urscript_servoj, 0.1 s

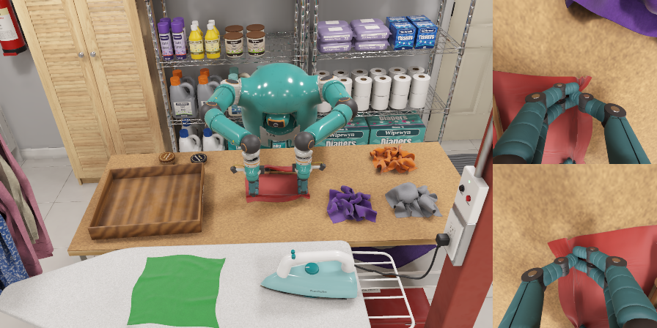R joints 127 43 -87 57 104 -90 -138, 651 -115 15, -1 0 -100, -100 2 1, 0, tips 0 -4 142, 12 5 144, -12 6 144. L joints 129 39 -88 55 -75 89 44, 649 78 18, 0 0 -100, 100 0 0, 0, tips 0 0 141, 12 -2 144, -12 -2 144. Torso joints 334. Base. Camera 1967 -32 1102, -81 -6 -58, -4 100 -5
servoj([2.2229, 0.7523, -1.5263, 0.9945, 1.8228, -1.5685, -2.4044]) # right
rq_move(255) # right
set_thumb([0.000, -0.004, 0.142]) # right
set_index([0.012, 0.005, 0.144]) # right
set_middle([-0.012, 0.006, 0.144]) # right
servoj([2.2508, 0.6750, -1.5418, 0.9613, -1.3090, 1.5547, 0.7593]) # left
rq_move(255) # left
set_thumb([0.000, 0.000, 0.141]) # left
set_index([0.012, -0.002, 0.144]) # left
set_middle([-0.012, -0.002, 0.144]) # left
set_torso([0.334])
set_base([0.000, 0.000, 0.0000])

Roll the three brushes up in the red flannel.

servoj([2.2358, 0.7718, -1.5188, 1.0274, 1.8194, -1.5747, -2.3865]) # right
set_thumb([0.000, 0.011, 0.134]) # right
set_index([0.012, -0.008, 0.138]) # right
set_middle([-0.012, -0.007, 0.138]) # right
servoj([2.2647, 0.6911, -1.5414, 0.9962, -1.3143, 1.5564, 0.7810]) # left
set_thumb([0.000, -0.011, 0.134]) # left
set_index([0.012, 0.008, 0.139]) # left
set_middle([-0.012, 0.008, 0.138]) # left
